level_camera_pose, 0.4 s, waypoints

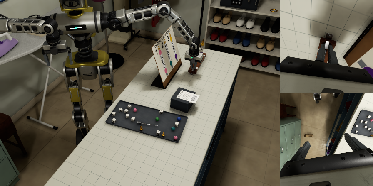R -451 781 1199, 0 100 0, 100 0 6, 110. L 326 1060 1528, 9 98 19, -91 0 41, 11. Base. Camera 1113, -2 64 77, 100 4 0
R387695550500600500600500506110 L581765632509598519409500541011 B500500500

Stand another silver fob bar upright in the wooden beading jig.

L587764646522587545411500545000
